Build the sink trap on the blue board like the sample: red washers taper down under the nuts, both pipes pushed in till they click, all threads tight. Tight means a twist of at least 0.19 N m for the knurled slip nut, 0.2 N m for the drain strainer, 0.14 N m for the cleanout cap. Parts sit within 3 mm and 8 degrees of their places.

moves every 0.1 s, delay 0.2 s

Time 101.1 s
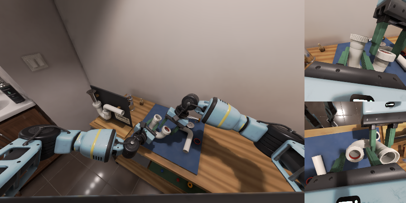C540 R520627334454588489415459533062e604582289 L503624349552520583577532444035e404584294

R500500500525452506500
R500500500519465505500
R500500500509484502500
hold
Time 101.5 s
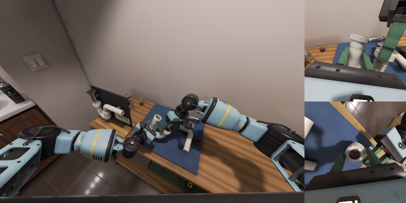C540 R520627334454588489424455454062e604582289 L503624349552520583577532444035e404584294

hold
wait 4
R500501500
hold
hold
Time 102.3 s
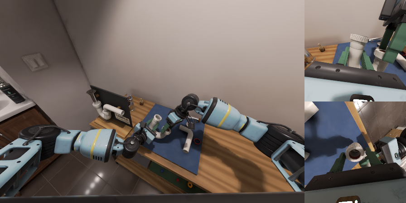C540 R520627334454588490432457441062e604582289 L503624349552520583577532444035e404584294

hold
R500500500500500500460
R500500500500500500460
R500500500500500500460
R500499500500500500460
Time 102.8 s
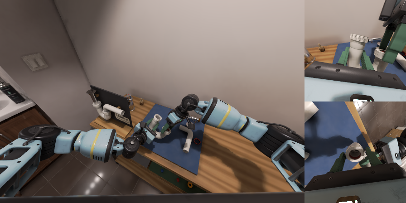C540 R520627334454588490432457441061e604582289 L503624349552520583577532444035e404584294

R500499500497504500490
R500500500488521498490
R500500500479539495490
R500499500476546494500
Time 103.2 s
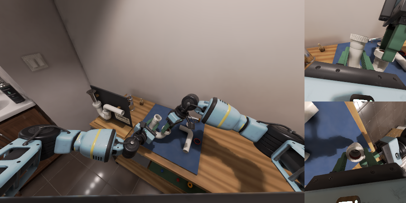C540 R520627334454588490430457443051e604582289 L503624349552520583577532444035e404584294

R499499500475547495500
R499499500475548495500
R499499500475548495500
R499499500475548495500
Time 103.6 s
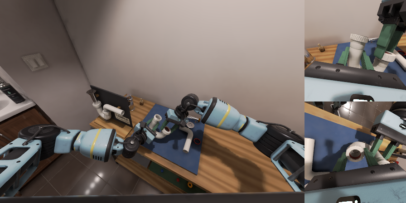C540 R520627334455589489411456511051e604582290 L503624349552520583576532444035e404584294

R499499500475549496500
R499499500475549496500
R499499501476549496500
R499499501476548495500
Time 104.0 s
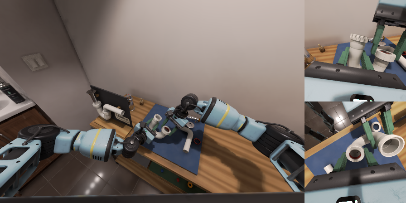C540 R520628333455589489443481580051e603582290 L503624349553520583576533444035e404583294

R499499501476548495500
R499499500476549495500e504498499
R499499500476549494500
R500499501477548494500
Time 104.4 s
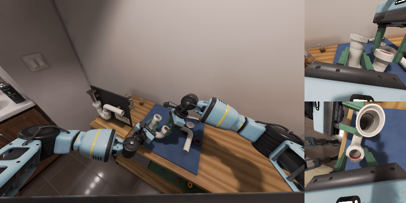C540 R520628333455588488510519598051e603583290 L503624349552519583576533444035e404584294

R500499501478546494500
R500499501482538495500
R500499501487527497500
R500500501494515499500
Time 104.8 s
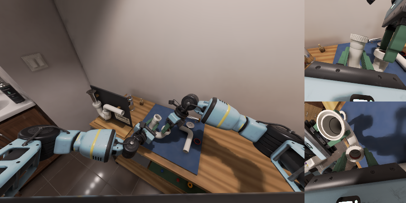C540 R520627333454588488571544555051e604582289 L503624349552519583576532444035e404584294

hold
hold
R500499502
hold
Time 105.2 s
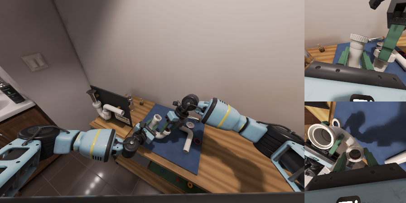C540 R520627333454588489582547531051e604583289 L503624349553520583576532444035e404584294

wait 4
R500500501500501500510
hold
hold
R501500500501501500500
R502498500
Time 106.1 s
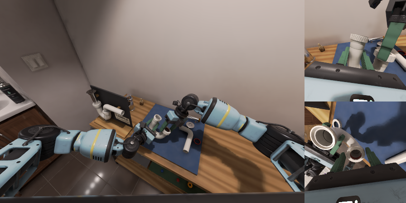C540 R519627333454588489583547530061e604582289 L503624349552520583577532444035e404584294

R506490501
R512482502501499500500
R521479503506497499500
R531484502511495498500
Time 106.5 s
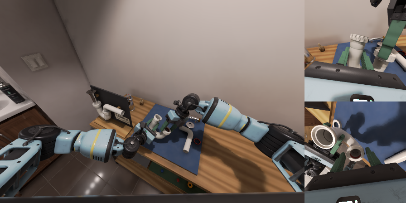C540 R520626333454588490583547530061e605582289 L503624349552520583577532444035e405584294

R543498499516494498500
R550512497519493497500
R552522495518492496500
R550525494517492495500
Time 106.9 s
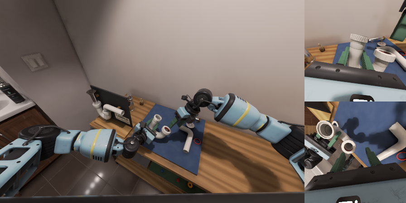C540 R531619335455590498582542539061e616577283 L503624349552520583577532444035e405584294

R547527494516493495500
R543526494514494495500
R538524495513495495500
R533521496512495495500
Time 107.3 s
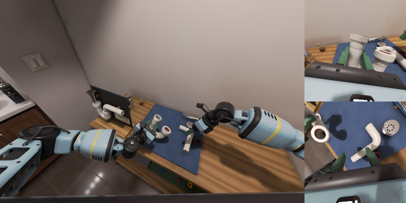C540 R556630332461590520578520559061e630576265 L503624349552520583577532444035e404584294

R526517496509496496500
R520513497507497497500
R511507499504499498500
hold
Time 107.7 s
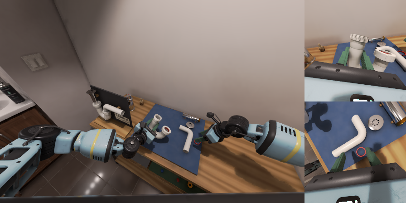C540 R569638330466588531574505567061e637574253 L503624349552520583577532444035e404584294

hold
R499500500500500500500
hold
hold
hold
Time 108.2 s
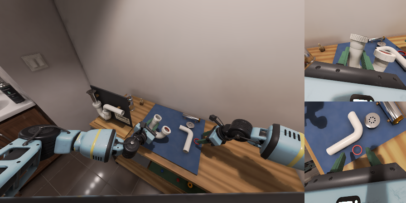C540 R573641329467588535573500568061e638573251 L503624349552520583577532444035e404584294

R499508503500500500497
R498516506
R497520506
R497518506e494507507
R498516504e495505506
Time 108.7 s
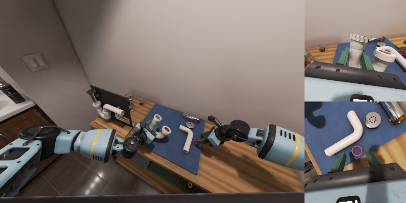C540 R573644330467588535573500568058e637575253 L503624349552520583577532444035e404584294

R498513503
R498513501
R498508502
R499504501
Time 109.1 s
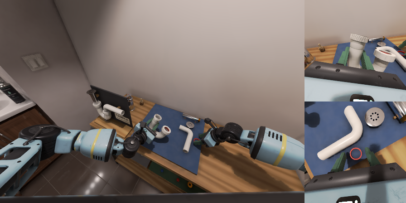C540 R571652332467588535573500568058e634578256 L503624349552520583577532444035e405584294

hold
R500500500
hold
R500500500500500500495
hold
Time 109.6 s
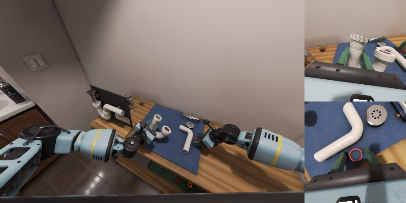C540 R571654333467588535573500568058e634580256 L503624349552520583577532444035e405584294

R500500500500500500495
hold
R500500500500500500495
hold
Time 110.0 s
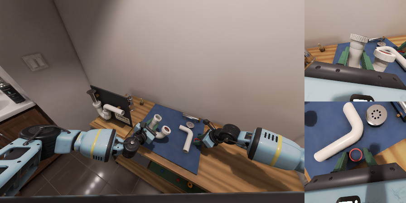C540 R571654333467588535573500568048e634580256 L503624349552520583577532444035e405584294

R500500500500500500495
hold
R500500500500500500495
hold
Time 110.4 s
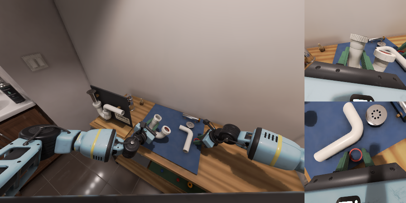C540 R571654333467588535573500568040e634580256 L503624349552520583577532444035e405584294

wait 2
R500489500
R499477500
R495468501499501502500
R488463501498502505500
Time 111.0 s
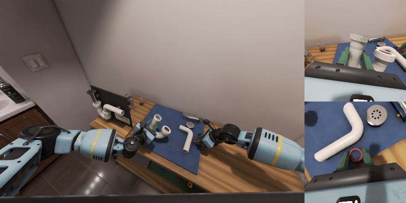C540 R571652333467588535573500568039e634579256 L503624349552520583577532444035e405584294

R477460503497504509500
R466459505497505511500
R458461506496505511500
R454462506496504511500
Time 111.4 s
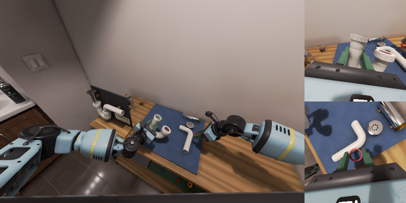C540 R565637334462586535575507565039e635575257 L503624349552520583577532444035e405584294

R453465507496504510500e485503526
R452466507496504510500e482503528
R453470507496504510500e479505527
R454472507496503510500e478505525
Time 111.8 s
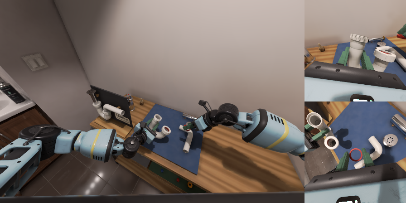C540 R549622336452581533577521560039e630576266 L503624349552520583577532444035e405584294

R459477505496503509500
R464482504496503508500
R471486504497503507500
R477489503497502506500
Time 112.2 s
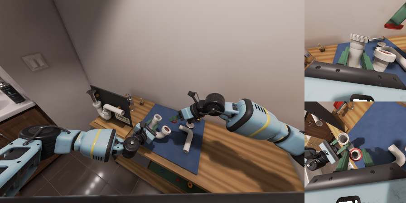C540 R526608340441575531576538553039e620578277 L503624349552520583577532444035e405584294

R487494501498501504500
hold
R500500500
hold
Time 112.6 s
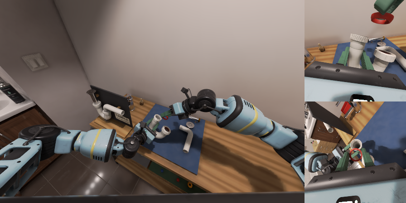C540 R516604341436571530574546549039e615580282 L503624349552520583577532444035e405584294

hold
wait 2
R496503506
R492505512
R489507514
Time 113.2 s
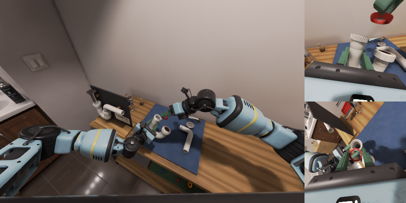C540 R516604341436571530574546549039e614580282 L503624349552520583577532444035e405584294

R490507513
R491508509
R492509506
R494509503
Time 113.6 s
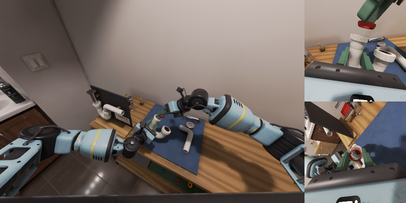C540 R512607347436571530574546549039e609582286 L503624349552520583577532444035e405584294

R495508500500500501500
R496506499
R498505499
R499502500
